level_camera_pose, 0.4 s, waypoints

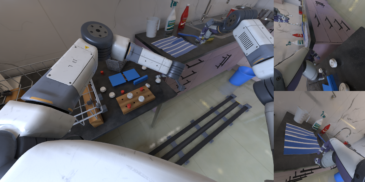R 413 278 632, 0 95 31, 2 -31 95, 5, tips 16 32 125, 16 61 125, 6 43 74, -10 40 66, -22 39 60. L 159 429 482, -45 77 46, -71 0 -70, 33, tips 15 -14 124, 15 -81 125, 6 -43 74, -9 -40 66, -21 -39 59. Base. Camera 514, 0 79 62, 100 0 0
R603570408500595531502469595005t500500500i500500500m500500500r500500500l500500500 L540607370455577546429500430033t500500500i500500500m500500500r500500500l500500500 B500500500

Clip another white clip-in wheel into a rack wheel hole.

Rt500499500i500501500 L540621371455577546429500430034m500500499
